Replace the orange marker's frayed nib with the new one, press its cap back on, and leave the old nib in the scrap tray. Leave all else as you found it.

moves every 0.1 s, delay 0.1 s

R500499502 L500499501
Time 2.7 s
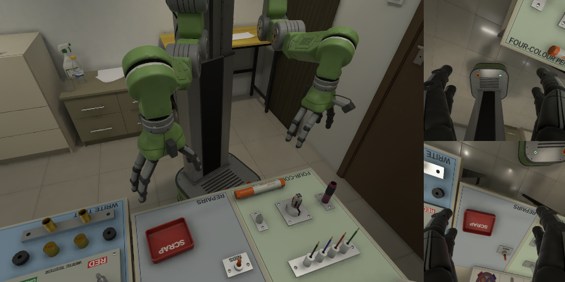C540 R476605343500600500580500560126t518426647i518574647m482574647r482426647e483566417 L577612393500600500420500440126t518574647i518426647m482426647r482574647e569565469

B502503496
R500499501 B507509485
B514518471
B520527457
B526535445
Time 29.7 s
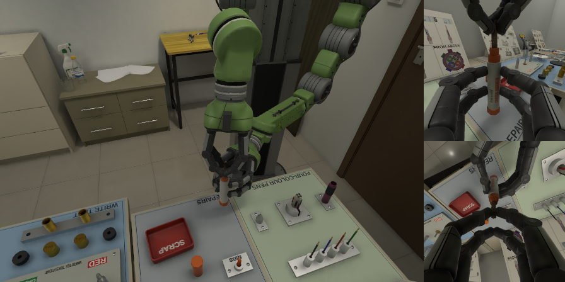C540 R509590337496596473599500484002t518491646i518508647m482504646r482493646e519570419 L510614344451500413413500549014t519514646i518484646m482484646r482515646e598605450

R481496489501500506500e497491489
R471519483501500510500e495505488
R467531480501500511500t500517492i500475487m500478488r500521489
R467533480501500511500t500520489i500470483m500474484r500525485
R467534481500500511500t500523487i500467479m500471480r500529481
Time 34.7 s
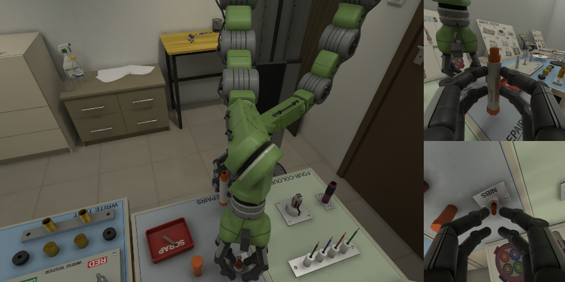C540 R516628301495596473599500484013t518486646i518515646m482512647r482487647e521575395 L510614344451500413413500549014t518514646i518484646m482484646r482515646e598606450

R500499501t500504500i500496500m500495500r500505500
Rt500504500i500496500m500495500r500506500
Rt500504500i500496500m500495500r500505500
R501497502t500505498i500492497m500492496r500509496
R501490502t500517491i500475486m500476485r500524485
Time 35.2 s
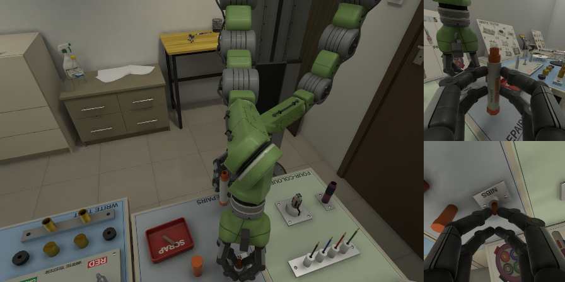C540 R515627301495596473599500484005t518491647i518511647m482507647r482494647e521575395 L510614344451500413413500549014t518514646i518484646m482484646r482515646e598606450

R501480503t500527483i500462473m500463472r500537472
R499469510t500528481i500459470m500461469r500539469e499491504
R497463519t500528481m500461469r500539469e498492509 Le499497499
R496460526i500460472m500461470
R495461531t501527482
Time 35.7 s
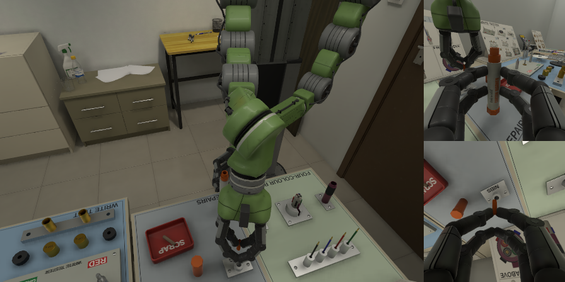C540 R514612308495596472599500484000t518493645i518509645m482505645r482496645e521573400 L510614344451500413413500549014t518514646i518484646m482484646r482515646e598605450

R495460532
R495460532
R495461532
R494463533
R494470536
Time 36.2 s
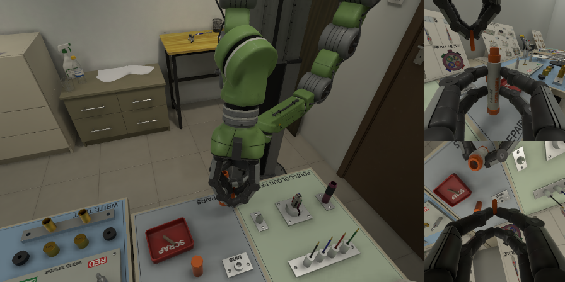C540 R512593323495596471599500484000t519493645i518509645m482505645r482495645e520570408 L510614344451500413413500549014t518514646i518484646m482484646r482515646e598605450

R494480537
R495492530
R497502520
R499504510
Rt499525485i500462475m500464474r500536473
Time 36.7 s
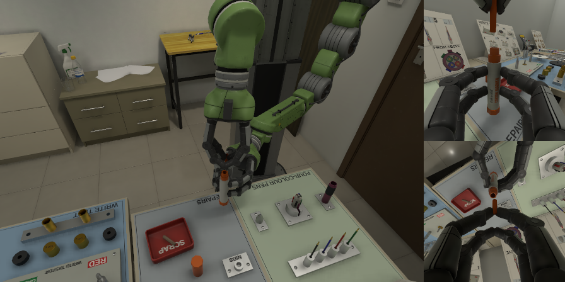C540 R509587338495596472599500484000t519493645i518509645m482505645r482495645e519569419 L510614344451500413413500549014t518514646i518484646m482484646r482515646e598605450

R501500501501500500500t499519489i500470482m500471481r500529481
Rt500513494i501478489m500479489r500521488
Rt500511495i501480491m500481490r500519490
hold
Rt500513494
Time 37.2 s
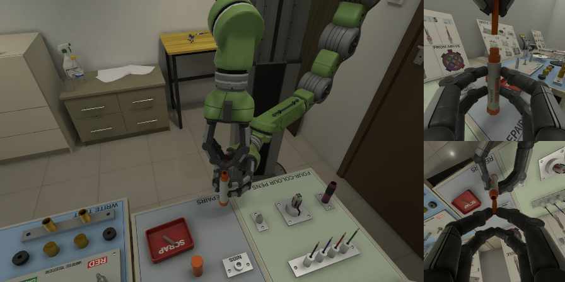C540 R509587338496596473599500484002t518492646i518509646m482505646r482495646e519568419 L510614344451500413413500549014t518514646i518484646m482484646r482515646e598605450

hold
hold
R500503501
R499506500
R500508500
R500507501e500504503
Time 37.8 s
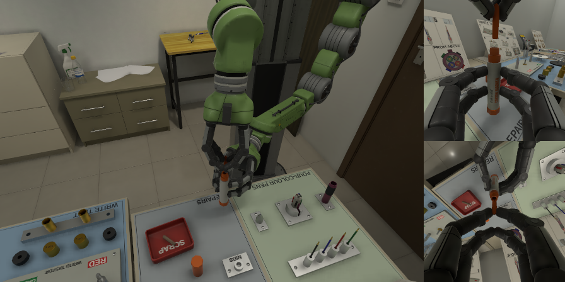C540 R509589338496596473599500484002t518492646i518509646m482505646r482495646e519570419 L510614344451500413413500549014t518514646i518484646m482484646r482515646e598605450

R501508502e500504503
R501507502e500506502
R501504501e500504501
hold
hold
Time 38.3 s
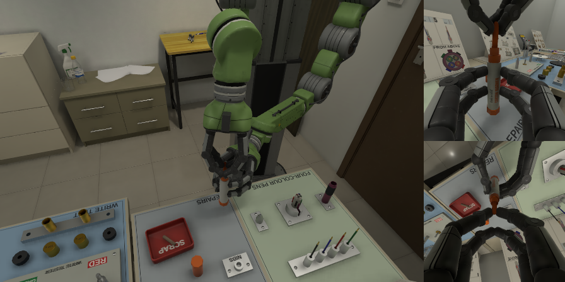C540 R508593338496596473599500484002t518492646i518509646m482505646r482495646e519572420 L510614344451500413413500549014t518514646i518484646m482484646r482515646e598605450

R501499502
R501500502
R501505501 Lt501471485
R501511501
R501512501
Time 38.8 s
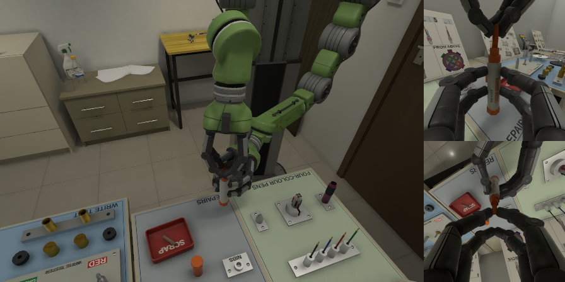C540 R508594338496596473599500484002t518492646i518509646m482505646r482495646e519573421 L510614344451500413413500549014t518514646i518484646m482484646r482515646e598605450

R501512501
R501511502t500517491i500476487m500476486r500524486
R501511502t500520489i500472484m500472483r500528482
R500509502t501522487i500469481m500469479r500531479
Rt501525485i500466478m500465475r500535475
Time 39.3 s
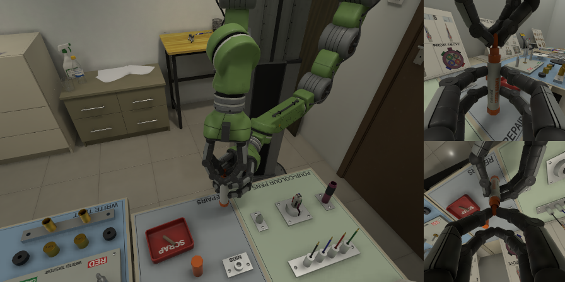C540 R508598337496596472599500484001t518492646i518509645m482505646r482495646e519576421 L510616344451501413413500549014t518514646i518484646m482484646r482515646e598605450

R501502502t501527482i500463475m500462471r500538471
R501497503t500529481i500462474m500461469r500539469
R501493502m500461470
R501492502
R501494502
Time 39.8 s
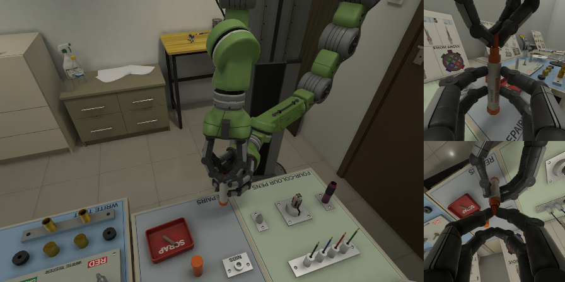C540 R508596337496596473599500484000t518493645i518508644m482504645r482495645e519574421 L510614344451500413413500549014t519514646i518484646m482484646r482515646e598605450

hold
hold
hold
R501501502t501515492i500478489m500478487r500522487
R501503502t500499500i500499500m500499500r500501500
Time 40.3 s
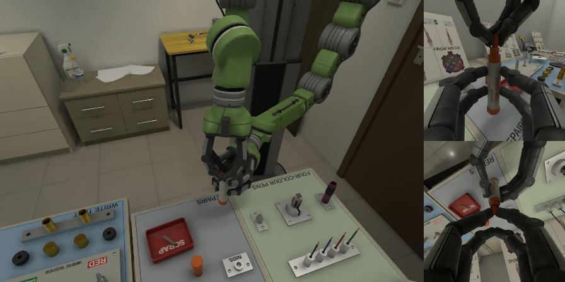C540 R508595338496596473599500484000t518493645i518509645m482504645r482495646e519573421 L510613344451499413413500549014t519514646i518484646m482484646r482515646e598605450

Ri500501500m500501500r500499500
R501500501t500499500i500501500m500501500r500499500
Rt500499499i500501499m500501499r500499499
Rt500498499i500501499m500502499r500498499
Rt500491500i500509500m500511500r500489500
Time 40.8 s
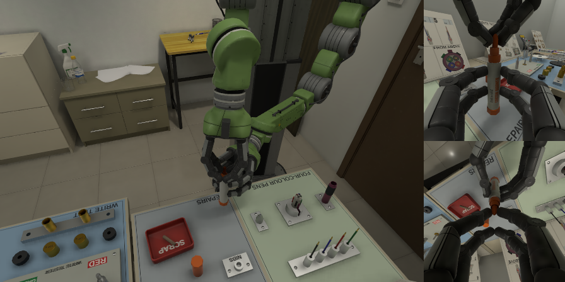C540 R508596337496596473599500484006t518490646i518511646m482507646r482492646e519574421 L510614344451500413413500549014t519514646i518484646m482484646r482515646e598605450

R501497502t501485501i500518501m500517501r500484501
R501489501t501481501i500521501m500521501r500480501
R500482498t501481501i500520501m500521501r500480501
R495483486t500489500i500511500
R489492473t500494500i500505500r500491500
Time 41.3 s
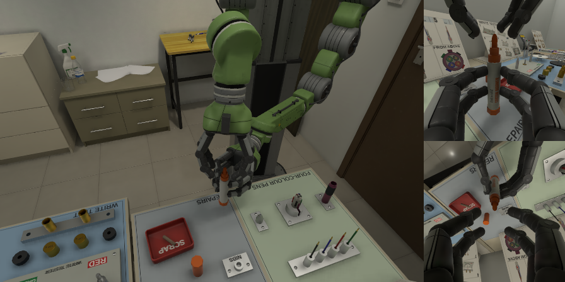C540 R508591336496596473599500484051t519467647i518534646m482530647r482470647e518570417 L510614344451500413413500549014t519514646i518484646m482484646r482515646e598605450

R486506465
R486520464
R487529466
R488531468
R488532470
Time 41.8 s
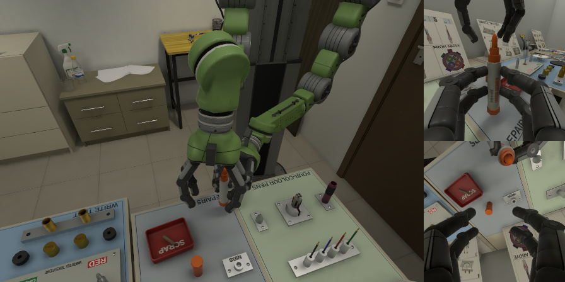C540 R501598319496597474599500484056t519464646i518536646m482536647r482464647e515570405 L510615343451500413413500549014t519514646i518484646m482484646r482515646e598605450

R489532470
R489532471
R490529474498500500500
R493524482
R497517491
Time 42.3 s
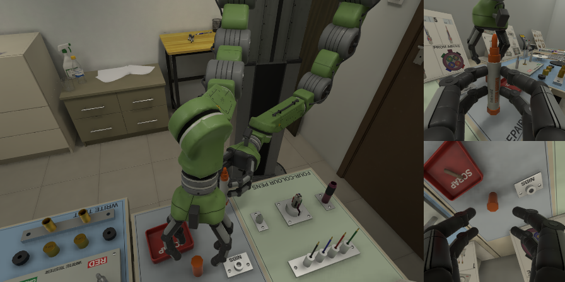C540 R494616303496597474599500484057t519464646i518536646m482536647r482464647e511569394 L510614344451500413413500549014t519514646i518484646m482484646r482515646e598605450

R500509497
hold
Lt499471484
hold
hold
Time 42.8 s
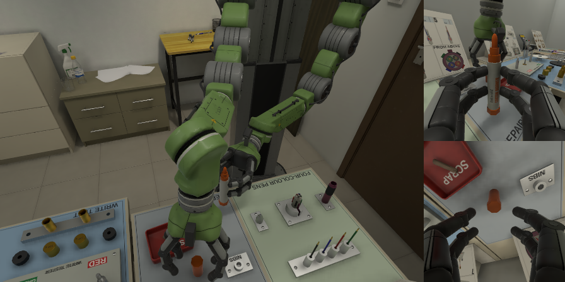C540 R493620300496596473599500484057t519464646i518536646m482536647r482464647e511569393 L510614344451500413413500549014t519514646i518484646m482484646r482515646e598605450

hold
R500499501
hold
hold
hold
R502508501t500505500i500495500m500494500r500506500
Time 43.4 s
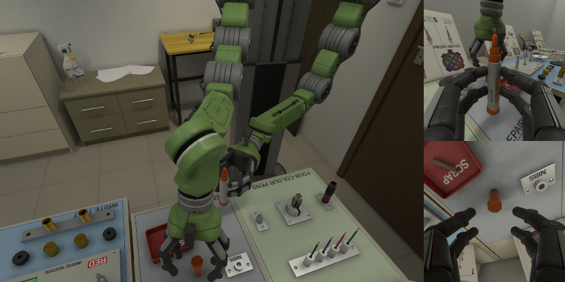C540 R493621300496596473599500484057t519464646i518536646m482536647r482464647e511569393 L510614344451500413413500549014t518514646i518484646m482484646r482515646e598605450

R502517501t500511500i500489500m500489500r500512500
R502519501t500512500i500488500m500488500r500512500
R501514501t500512500i500488500m500488500r500513500
R501508502t500512500i500488500m500488500r500513500
Rt500512500i500488500m500487500r500513500
